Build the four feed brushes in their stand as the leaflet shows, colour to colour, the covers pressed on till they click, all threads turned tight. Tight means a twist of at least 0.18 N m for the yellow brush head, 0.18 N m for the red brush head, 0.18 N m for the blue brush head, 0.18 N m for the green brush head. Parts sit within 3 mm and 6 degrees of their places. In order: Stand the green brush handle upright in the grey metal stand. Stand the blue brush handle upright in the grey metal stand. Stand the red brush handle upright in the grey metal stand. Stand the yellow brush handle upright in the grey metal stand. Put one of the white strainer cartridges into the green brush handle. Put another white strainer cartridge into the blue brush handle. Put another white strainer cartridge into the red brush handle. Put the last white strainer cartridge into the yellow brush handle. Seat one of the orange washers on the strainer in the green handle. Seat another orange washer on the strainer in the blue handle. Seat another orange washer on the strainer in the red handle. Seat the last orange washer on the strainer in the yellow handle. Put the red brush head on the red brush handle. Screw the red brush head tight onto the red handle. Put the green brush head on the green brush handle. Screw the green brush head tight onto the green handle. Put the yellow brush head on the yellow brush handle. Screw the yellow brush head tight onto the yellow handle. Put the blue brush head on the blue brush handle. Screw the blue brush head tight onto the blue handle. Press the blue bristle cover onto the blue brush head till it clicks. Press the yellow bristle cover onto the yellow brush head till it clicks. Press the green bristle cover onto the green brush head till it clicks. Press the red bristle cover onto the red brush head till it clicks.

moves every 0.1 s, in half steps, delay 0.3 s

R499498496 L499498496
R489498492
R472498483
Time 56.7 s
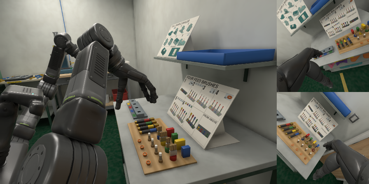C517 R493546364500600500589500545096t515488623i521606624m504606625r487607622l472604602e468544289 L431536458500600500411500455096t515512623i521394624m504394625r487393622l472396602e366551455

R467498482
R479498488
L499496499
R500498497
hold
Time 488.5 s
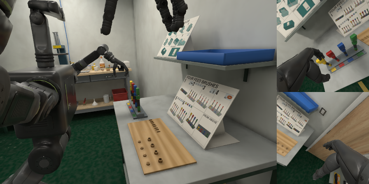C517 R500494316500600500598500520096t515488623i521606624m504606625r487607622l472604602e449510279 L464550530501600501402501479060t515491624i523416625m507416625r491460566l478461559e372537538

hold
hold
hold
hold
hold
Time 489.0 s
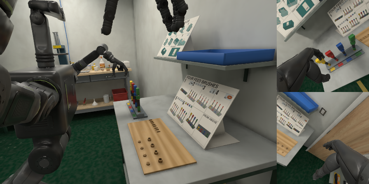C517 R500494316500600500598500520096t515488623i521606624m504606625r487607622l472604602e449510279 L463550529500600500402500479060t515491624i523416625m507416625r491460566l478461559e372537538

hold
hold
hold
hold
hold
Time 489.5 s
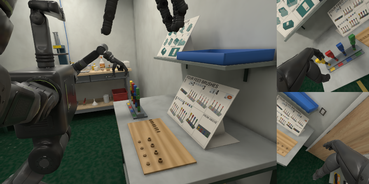C517 R500494316500600500598500520096t515488623i521606624m504606625r487607622l472604602e449510279 L463550529500600500402500479060t515491624i523416625m507416625r491460566l478461559e372537538

done
